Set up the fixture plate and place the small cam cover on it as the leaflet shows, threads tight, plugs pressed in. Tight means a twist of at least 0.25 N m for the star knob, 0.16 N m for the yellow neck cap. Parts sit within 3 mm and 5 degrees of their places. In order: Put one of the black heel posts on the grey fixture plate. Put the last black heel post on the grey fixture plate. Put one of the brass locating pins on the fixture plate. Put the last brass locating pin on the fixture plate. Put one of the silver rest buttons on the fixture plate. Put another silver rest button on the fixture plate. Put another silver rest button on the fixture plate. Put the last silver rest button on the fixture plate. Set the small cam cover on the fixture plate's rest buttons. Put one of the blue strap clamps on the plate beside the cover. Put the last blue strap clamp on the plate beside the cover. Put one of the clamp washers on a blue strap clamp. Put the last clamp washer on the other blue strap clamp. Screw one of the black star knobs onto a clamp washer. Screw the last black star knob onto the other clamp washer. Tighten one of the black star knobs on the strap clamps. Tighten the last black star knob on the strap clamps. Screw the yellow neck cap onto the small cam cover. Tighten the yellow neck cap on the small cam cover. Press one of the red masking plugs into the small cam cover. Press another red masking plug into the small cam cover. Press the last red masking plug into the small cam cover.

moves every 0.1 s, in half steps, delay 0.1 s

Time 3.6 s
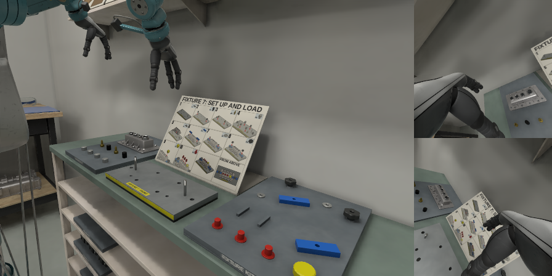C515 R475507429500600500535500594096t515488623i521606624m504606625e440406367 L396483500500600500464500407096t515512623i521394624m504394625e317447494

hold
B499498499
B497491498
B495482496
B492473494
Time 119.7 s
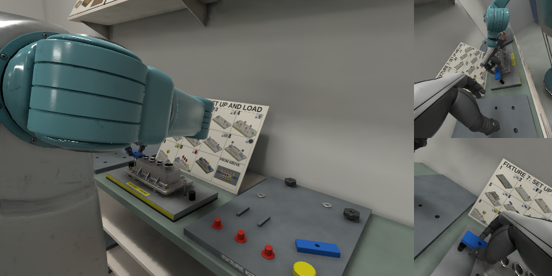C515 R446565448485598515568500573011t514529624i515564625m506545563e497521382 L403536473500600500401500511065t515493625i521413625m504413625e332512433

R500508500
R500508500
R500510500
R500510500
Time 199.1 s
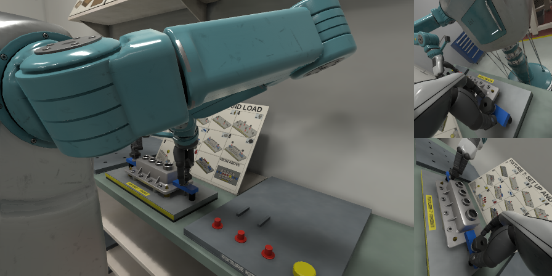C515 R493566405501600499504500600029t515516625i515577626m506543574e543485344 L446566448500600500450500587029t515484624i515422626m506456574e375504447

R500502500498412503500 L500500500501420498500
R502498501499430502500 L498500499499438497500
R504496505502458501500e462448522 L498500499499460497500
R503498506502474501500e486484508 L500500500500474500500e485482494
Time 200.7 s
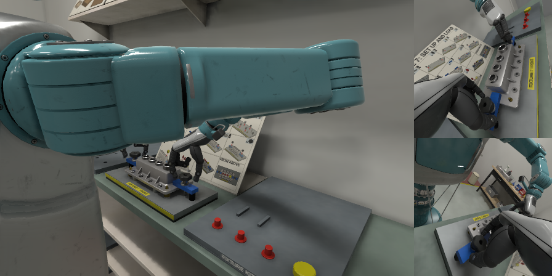C515 R493566405500600500401500515029t515516625i515577626m506543574e547501343 L445566447499600500404499472029t515484624i515422626m506456574e354492443

R501502503500418500500 L502498504501422498500
R502502501501406498500 L501500503501412498500
R500502500500398500500e446506577 L502500501503406499500
R500502500501396498500 L502500501502404501500
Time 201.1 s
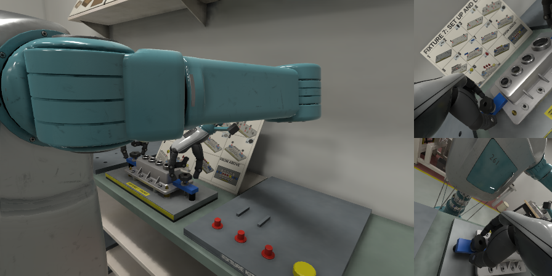C515 R493566405499600500413499450029t515516625i515577626m506543574e538505357 L445566448500600500439500420029t515484624i515422626m506456574e361499445

R500500500501396498500e438486568 L502498501500404500500e591504511
R502500501499398497500 L500500500500404500500e596496505
R501498503499424497500 L499500497501430503500
R502500501499464497500 L501500498501468503500
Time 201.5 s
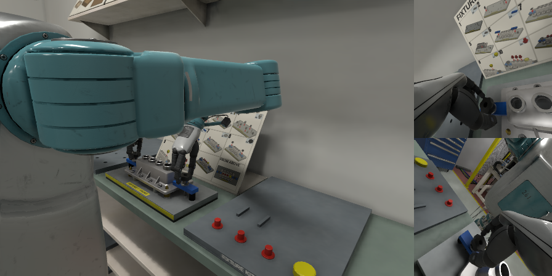C515 R493566405499600500461499408029t515516625i515577626m506543574e529504367 L446566448501600500495500400029t515484624i515422626m506456574e375500447

hold
hold
Rt500501500i500499500 Lt500499500i501501500
Rt500506500i500495500 Lt500495500i501506500
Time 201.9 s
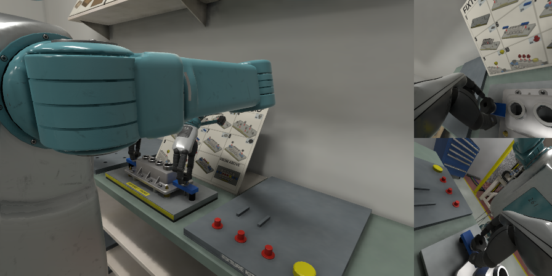C515 R493566405499600499469499405029t515516625i515577626m506543574e526504369 L446566448500600500503500400029t515484624i515422626m506456574e380500447

Ri500495500 Li500506500
Rt500505500i500495500 Lt500495500i500506500
Rt500505500i500494500 Lt500496500i500506500
Rt500505500i500494500 Lt500496500i500501500
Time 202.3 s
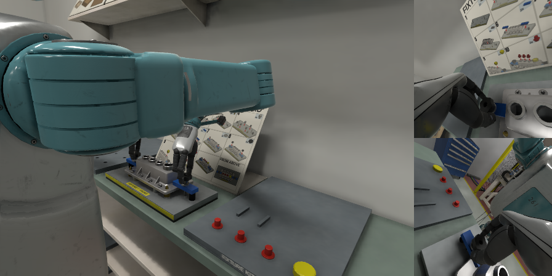C515 R493566405500600499469499405020t515523625i515571626m506543574e526504369 L446566448500600500502500400021t515479625i515428626m506456574e380500447

Rt500502500i500499500 Lt500498499i500504499
Rt500505499i500494499m500500499 Lt500493499i501509498m500500498
Rt501510497i501489497m500500497 Lt500489498i501514497m500500497
Rt501513496i501485496 Lt501488497i502514496m500500497
Ri502486496m500500497 Lt501487497i502515496m500500497
R499500502503526499500m500500497 L500500500500524500500m500500497e477490500
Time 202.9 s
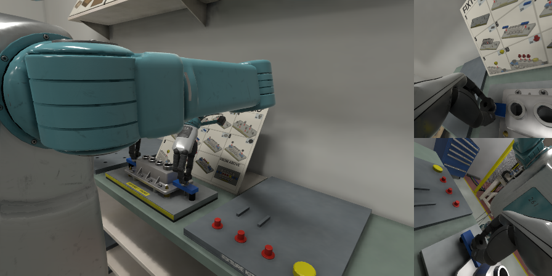C515 R493566405500600499469499405017t515524624i515570625m507543571e526504369 L446566448500600500503500400019t516477624i515430625m506456570e380500447

R499500502503568499500m500500497 L500500500500562500500t500487497m500500497
R500500500500596500500m500500497e551500451 L500500500500588500500m500500497
R500500500499604502500 L500500500500594500500
R500500500500604500500i501487497m500500497e559494430 L498500499500594500500i502514497m500500497e416492489
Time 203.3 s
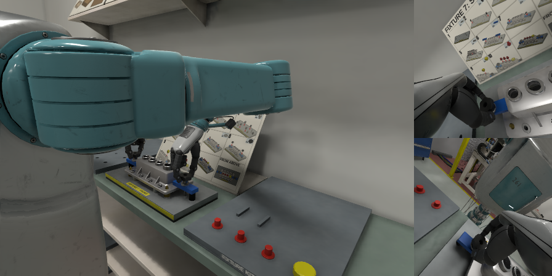C515 R493567405500600500420500440017t515524624i516569625m507543567e536504360 L446566448500600500449500414019t515477624i515430625m506456567e365498446

R500500500500604500500 L498500499498596499500
R500500500499596502500m500500497e547486426 L498500499498590499500m500500497
R500500500501582503500 L498500499498578499500e474474489
R500500500502574501500 L498502499498570499500
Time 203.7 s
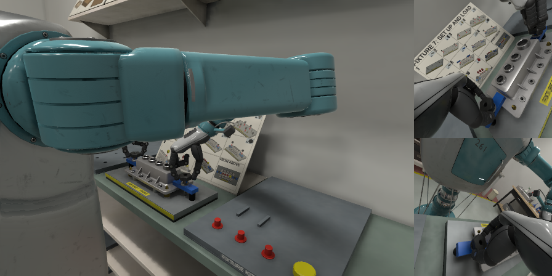C515 R493567405500600500400500499017t515524624i516569625m507544564e544502348 L446566448500600500410500457018t515476624i515429625m506456564e355496444

R500500500500572500500t502514497m500501499 L500500500498564499500
R500500500500568500500e513466461 L499500502500562500500e498514503
R500500500500566500500 L499500502500562500500e501538505
R497500501500562500500e496440486 L500500500500558500500e503550506
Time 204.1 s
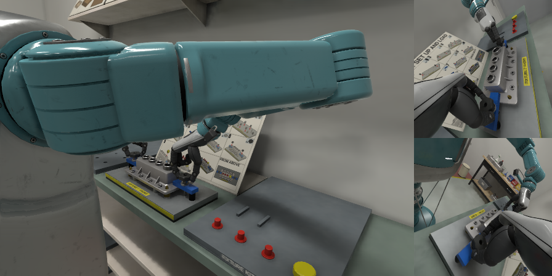C515 R493567405501600500416501554018t515524624i516569625m507544563e549494337 L446566448500600500400500509018t515476624i515430625m506456563e354497443

R497500501502556501500 L500500500500552500500
R498500499499550502500 L500500500500546500500
R498500499499548502500e493476500 L500500500500546500500
R497502498497554501500e511530488 L500500500500552500500e517508503
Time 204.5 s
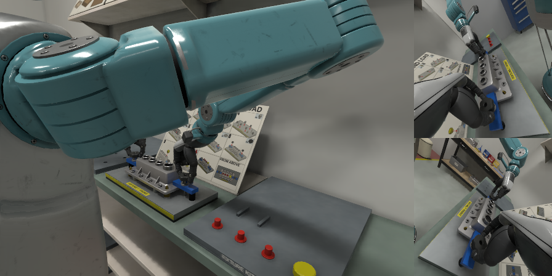C515 R493567405500600500439500579018t514524624i515569625m507544563e547484337 L446566448500600500408500539018t515476624i516430625m506456563e356503445

R498502499500566500500e523572483 L500500500500560500500e543522509
R500500500500576500500 L500500500502568501500
R500500500500588500500 L500502500502578501500
R499502502501598498500 L500500500500588500500e585508505
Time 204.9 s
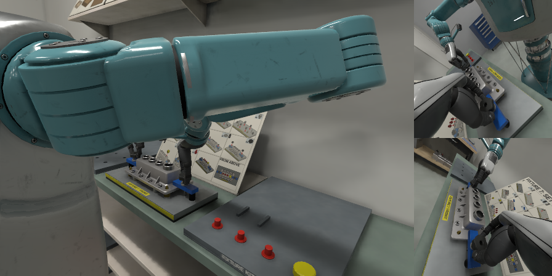C515 R493567405500600499485501599018t513524624i515569625m507544563e549493335 L446566448500600500436500577018t515476624i516430625m506456563e365507446

R499502502501604498500 L500500500500594500500
R499500502500606500500t505513497 L500502500502596501500e595494495
R499500502500604500500e443512592 L500502500502596501500
R499502502499604497500 L499500502502594501500t502487498m500499499
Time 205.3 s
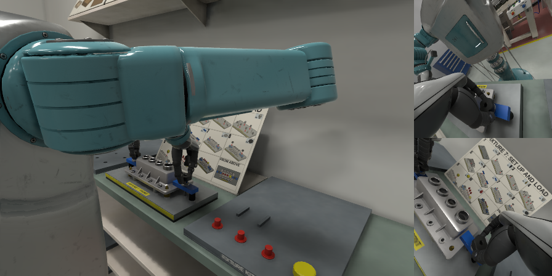C515 R493567405499600500557500582018t513524624i515569625m507544563e544499349 L446566448501600499500501600019t515477624i516431625m506456563e384508446

R497502501498604499500e432500581 L499502502502594501500e573490482
R497500501498604499500e427464571 L499502502502596501500
R499500502497606498500e426452561 L499502502502596501500e551480483
R499500502498604499500e441480547 L499502502503592499500e538472487
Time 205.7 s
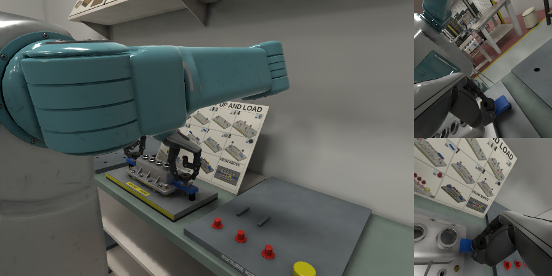C515 R493567405499600501598500520018t514524624i515569625m507544563e530496365 L446566448500600499565501576019t516477624i516431625m506455562e399506443

R497500501498570499500 L499502502502564501500
R497500501498528499500 L499502502502526501500
hold
hold
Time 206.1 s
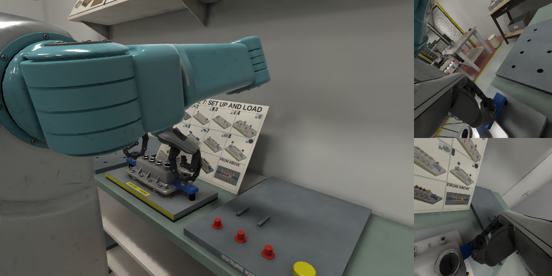C515 R493567405500600501598500480018t514524624i515569625m507544563e522494371 L446566448500600500588500547019t516477624i516431625m506455562e404502441

R499500502497504501500t503508499i501492499 L499502502500502500500t500492498i500508498
Rt500501500i500499500 L499502502500504500500t500499500i500501500
Rt500499500i500501500 Lt500501500i500499500
R499502502499502502500t500498500i500501500 Lt501501500i501498500
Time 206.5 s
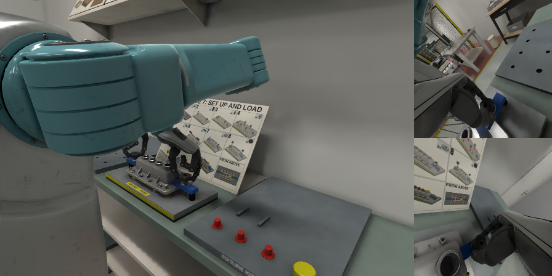C515 R493566405500600500598500478019t514523624i515571626m507544563e522494372 L445566448500600500589500546021t516478625i515430625m506455562e404502441

Ri500501500 Lt501502500i501498500
R498500499500494500500t500497500i500502500 L500500500500494500500t500502500i500498500
R498500499500458500500t500495500i500505500m500499503 L500500500500460500500t500505500i500495500m500501503
R500500500500418500500t501495500i500505500m500500506 L500500500500426500500t499504500m500502507e482510508
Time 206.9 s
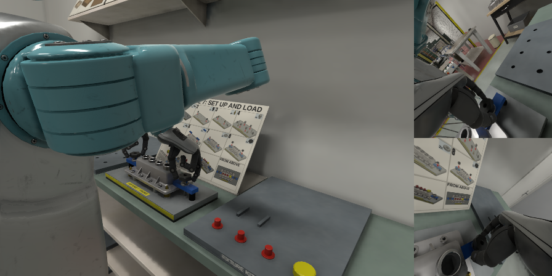C515 R493567406500600500599500483023t514521624i515573626m507544563e522495372 L446566448500600500586500551024t516481625i515427625m506455562e404502441

R500500500500400500500m500500506 L500500500500408500500m500501509
R501498498500398500500m500500506e543466453 L502498501500406500500
R499500497500398500500m500499505 L500500500500406500500m500500505e439504518
R498500499500398500500m500500504 L500500500498404499500m500500503
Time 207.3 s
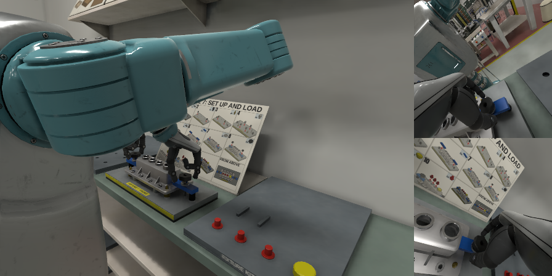C515 R493567406500600500579500561029t515517624i515577626m507543572e532487361 L446566448500600500528500596029t516484625i515423625m506457572e393505445

R500500500499398502500 L500500500498404499500e416498514
R500500500499398502500 L500500500500406500500
R500500500500396500500e545486418 L500500500500406500500e406492503
R500500500502398501500 L498500499499406497500
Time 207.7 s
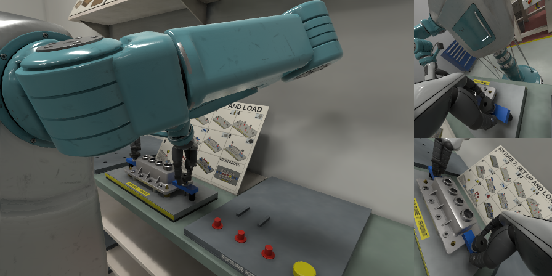C515 R493567405501600499524501597029t515516624i515577626m507544574e542486348 L446566448499600500466499594029t516484625i516423625m506457574e380504447

R502500501499404502500e509462457 L497500501499412497500e416482493
R500500500498410503500 L500498500501418498500
R502498501501432503500 L501498498501436498500
R504496505502458501500e462446522 L498500499499460497500
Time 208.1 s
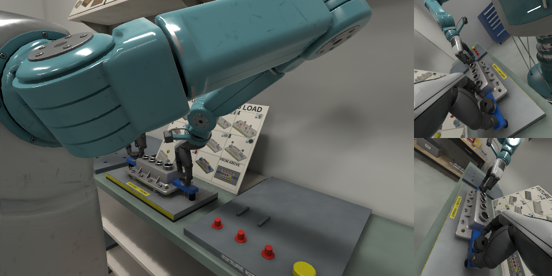C515 R493567405500600499455501589029t515516624i515577626m507544574e543477340 L446566448500600500417500556029t516484625i516423625m506457574e363501446

R504498505500474500500e481478512 L500500500498474499500
R501500505500478500500e511518497 L500500500500478500500
R502500501500476500500 L500500500500480500500
R500500500500476500500 L500500500500480500500
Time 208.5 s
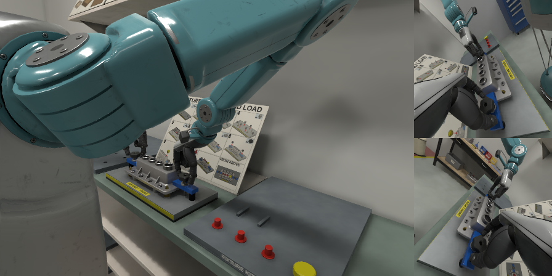C515 R493567406500600500438500578029t515516624i515577626m507544574e540473342 L446566448500600500407500537029t516484625i516423625m506457574e358498445

R500500500500476500500 L501500498500478500500
R498500499500476500500e524554486 L498500499500478500500e493480496
R500500500500476500500 L500500500500478500500
R502502501500464500500e517562494 L500500500500468500500
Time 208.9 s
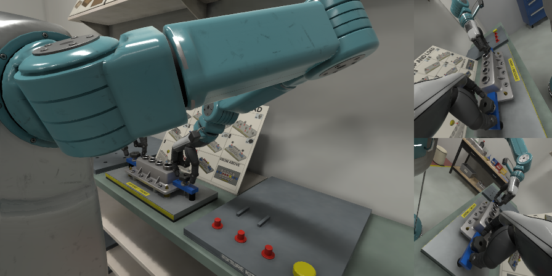C515 R493567405500600500425500566029t515516624i515577626m507544574e546485338 L446566448500600500402500522029t516484625i516423625m506457574e356496444

R500500500500450500500 L500502500500454500500
R501500498500442500500 L500500500500446500500e498474496
R500500500502436501500e498526515 L499500497499442502500e489510498
R499500502500430500500 L498500499500436500500e487544502
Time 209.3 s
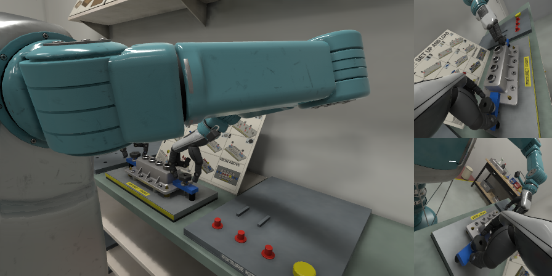C515 R493567405500600500404500528029t515516624i515577626m507544574e548498341 L445567448499600500402499482029t516484625i516423625m506457574e355491443

R499500502500424500500e474530554 L501498503501430498500e493554508
R499502502500414500500 L501500503501420498500
R502502501500404500500e455522574 L501500503500412500500
R502500501501400498500 L503498502500406500500
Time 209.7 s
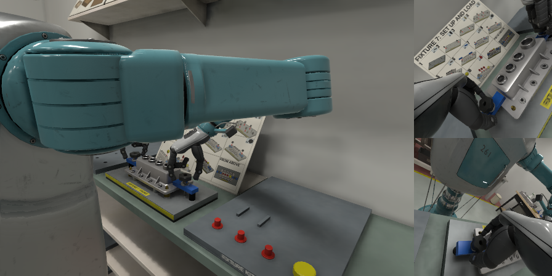C515 R493567406499600500403499475029t515516624i515577626m507544574e543503350 L445566448500600500422500438029t516484625i516423625m506457574e355498444

R498500499499398497500e440502572 L500500500500404500500
R500500500499396497500e435488569 L500500500502404501500
R502500501501398498500e437482558 L500500500502406501500e598498506
R502500501501428498500 L501500498502432501500
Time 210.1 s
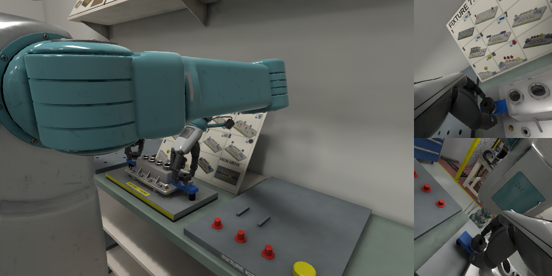C515 R493567405499600500456499410029t515516624i515577626m507544574e528502368 L446566448501600500490500401029t516484625i516423625m506457574e375501447

R500500500499468497500 L501500498501470503500
hold
hold
R502500501t500501500i500498500 Lt500498500i500501500
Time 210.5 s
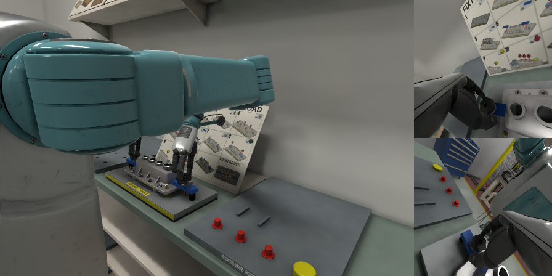C515 R493567405500600499469499405029t515516624i515577626m507544574e526502370 L446566448500600500503500400029t516484625i516423625m506457574e379501447

Rt500505500i500495500 Lt500494500i500505500
Ri500495500
Rt500504500i500494500 Lt500495500i500505500
Rt500504500i500494500 Lt500495500i500505500
Ri500499500 Li499505500
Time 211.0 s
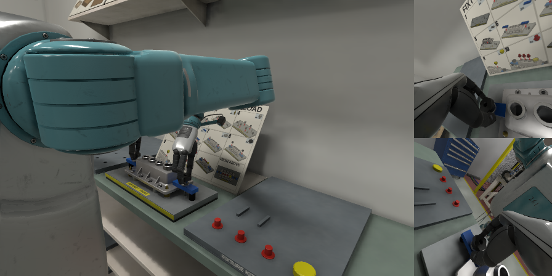C515 R493567405500600499469499405022t515521624i515573626m507544574e526502370 L446566448500600500503500400021t516479625i516428625m506457574e380501447

Rt500503500 Lt500499500i500501500
Rt501502500i501494499 Lt500495499i501506499m500500499
Rt501506499i501488498m500500498 Lt500489497i501511497m500500497
Rt501511497i502483496m500500497 Lt500487497i501513497
Rm500500497 Lm500500497
R500500500502530501500m500500497 L500500500500528500500t501486497i502514497m500500497
